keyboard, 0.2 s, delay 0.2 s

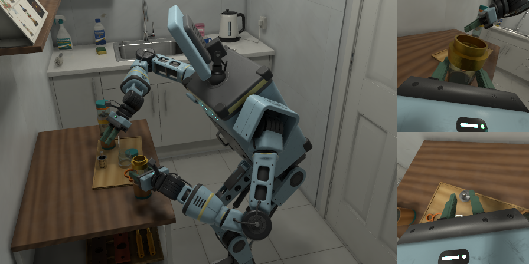R -410 808 1447, -56 67 -49, -65 1 76, 30. L -243 832 1247, -65 15 74, 75 1 66, 58. Base. Camera 939, -1 47 88, 100 2 0

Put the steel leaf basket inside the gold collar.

R> a8 f17 s7 L> x11
